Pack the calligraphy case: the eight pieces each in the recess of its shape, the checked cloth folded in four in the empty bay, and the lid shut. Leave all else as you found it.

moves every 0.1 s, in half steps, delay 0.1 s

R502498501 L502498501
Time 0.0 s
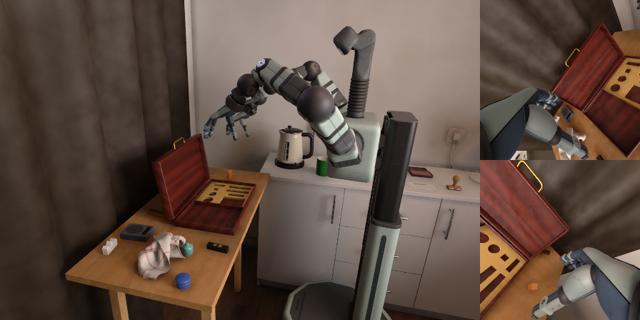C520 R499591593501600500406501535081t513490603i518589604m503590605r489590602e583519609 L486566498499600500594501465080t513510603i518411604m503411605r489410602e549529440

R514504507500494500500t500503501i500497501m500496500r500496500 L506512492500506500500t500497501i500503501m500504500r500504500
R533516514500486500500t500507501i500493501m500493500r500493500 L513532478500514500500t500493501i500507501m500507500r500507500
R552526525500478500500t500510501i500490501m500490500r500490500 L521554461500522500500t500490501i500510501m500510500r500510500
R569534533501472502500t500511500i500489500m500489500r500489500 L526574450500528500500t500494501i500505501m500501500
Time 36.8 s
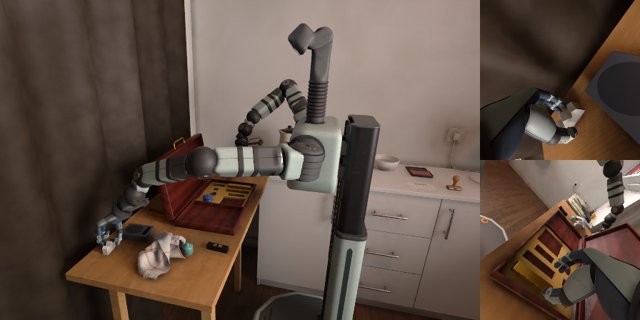C520 R502631583501600500457501410039t513514604i520565606m505566605r492534555e562541625 L393649463498598480599499485036t512485604i520437605m505436605r492466556e477571444

R502446562500534500500
R501448566500534500500e562508506 Lt500496500i500506500m500505500
R498456554501530502500e552554523 Lt500496500i500506500m500505500
R503468541500526500500e540606539 Lt500496500i500506500m500505500
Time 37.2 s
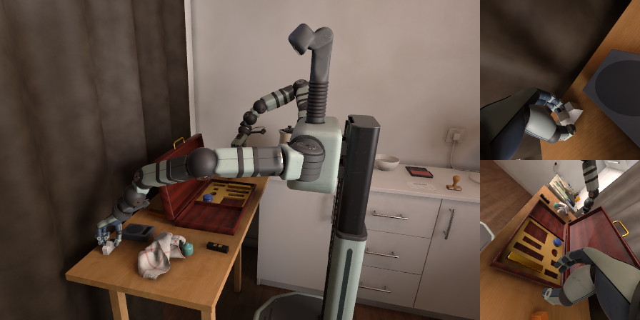C520 R502620597501600500436500424040t513513604i520565606m505566605r492534555e578541627 L393650463497598480599500485024t513480604i520443606m505442605r492466556e477572445

R506476536500522500500e524594529 Lt500496500i500506500m500505500
R507488533500518500500e513550511 Lt500496500i500506500m500505500
R505498526502512499500e507520504 Lt500496500i500506500m500505500
R504502515e501510502 Lt500501500i500501499m500505500
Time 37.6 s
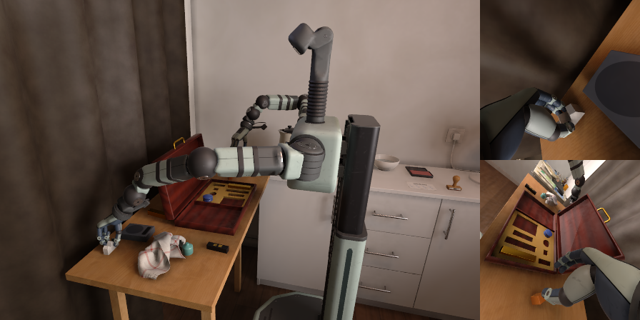C520 R502616604500600499425500434040t513513604i520565606m505566605r492534555e585560633 L393650463497598480599500485016t513477605i520449606m505448605r492466556e477572445

Lt500495498i499503498m500501499r500500499
R502500501 Lt501490497i499505498m500502498r500500498
Lt501485496i499506498m500503498r500500497
Lt501487497
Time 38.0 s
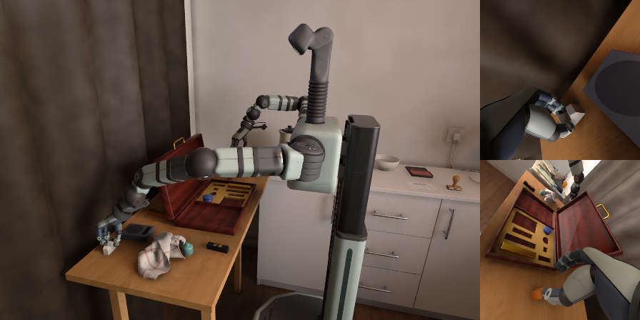C520 R502616606500600500424500435040t513513604i520565606m505566605r492534555e585562633 L393650463497598480599500485014t512476604i520450605m505449605r492466555e477572445

L504484499500502500500r500500498
L504460499500504500500i498507498m499505498r500500498
L510436499501512502500t502489497r500500498
L528420503500520500500
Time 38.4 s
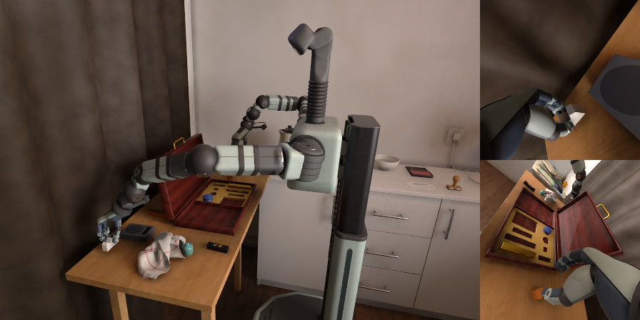C520 R502616606500600500424500435040t513513604i520565606m505566605r492534555e585562633 L393645463497598480598500482014t512475604i520450606m505448605r492466552e477569444

L555428506500526500500r500500498
L584456511500532500500e536460420
L601482514500534500500e542478416
L609492518502530499500r500500498e542486426
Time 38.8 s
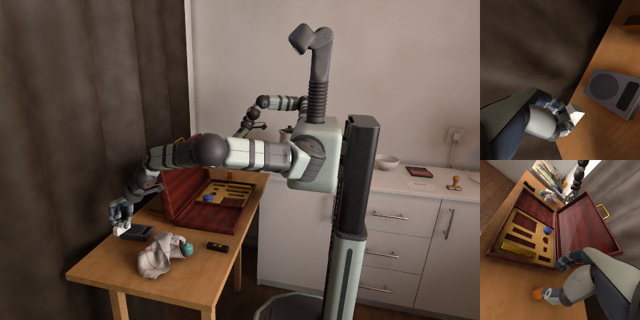C520 R502616606500600500424500435040t513513604i520565606m505566605r492534555e585562633 L407633465492598480593500462013t513475604i520450606m505449605r492466550e483558429

L611498520502528499500e540496435
L610498524499530498500
L606498533499530498500
L601500545502532499500t501489497r500499499
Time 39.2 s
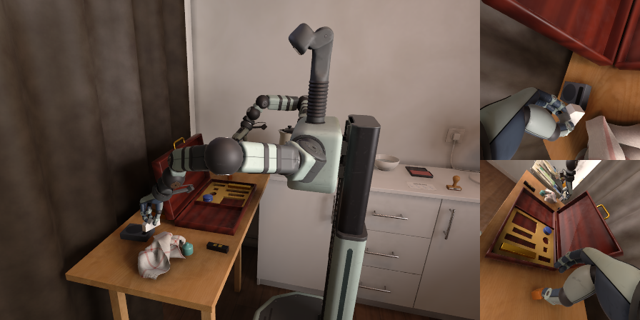C520 R502616606500600500424500435040t513513604i520565606m505566605r492534555e585561633 L430632470488598483582500443013t513475604i520450606m505449605r492466548e493556414

L591500562502532499500
L577498579499532498500
L560498592499532498500
L546500600500530500500r500499499e462490558
